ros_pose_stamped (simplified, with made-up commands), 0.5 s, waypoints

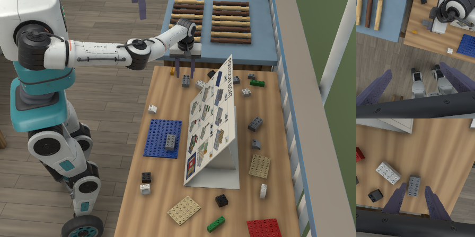R 588 -8 57, 3 12 -99, -93 36 2, 49. L 431 100 352, 0 0 -100, 0 -100 0, 128. Base. Camera 179 -1215 1067, 21 67 -71, 95 -31 -1
right_pose: {position: {x: 0.5876, y: -0.0078, z: 0.0574}, orientation: {x: -0.563, y: 0.824, z: 0.042, w: 0.046}}
right_gripper: {position: 0.0495}
left_pose: {position: {x: 0.4306, y: 0.0999, z: 0.3523}, orientation: {x: -1.000, y: -0.001, z: 0.000, w: 0.000}}
left_gripper: {position: 0.1280}
base: {forward: 0.0000, left: 0.0000, turn_left: 0.000}

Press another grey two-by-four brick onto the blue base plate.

right_pose: {position: {x: 0.5946, y: 0.0015, z: 0.0504}, orientation: {x: -0.556, y: 0.829, z: 0.034, w: 0.052}}
left_pose: {position: {x: 0.4305, y: 0.0996, z: 0.3523}, orientation: {x: -1.000, y: -0.001, z: 0.000, w: 0.000}}
